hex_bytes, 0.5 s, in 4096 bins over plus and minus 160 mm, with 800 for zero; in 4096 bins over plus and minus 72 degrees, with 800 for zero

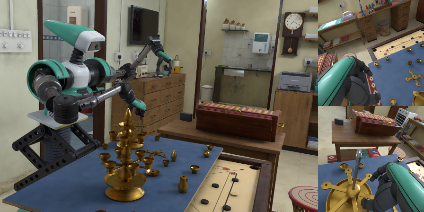R -101 386 1595, -14 93 33, 89 -2 45, 30, tips 16 17 125, 15 79 126, 7 44 65, -10 42 57, -22 41 51. L 35 169 1789, -13 93 -34, -93 1 36, 29, tips 14 -16 125, 15 -77 125, 7 -43 74, -10 -41 66, -22 -39 59. Base. Camera 581, 1 20 98, 100 -6 0

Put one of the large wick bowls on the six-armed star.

2E794361D7647FF9B09AE8008008008007E98038007FA8428027DC8598037E085B800800800800800800B32800800800800800800800800800800800800800800800800800800
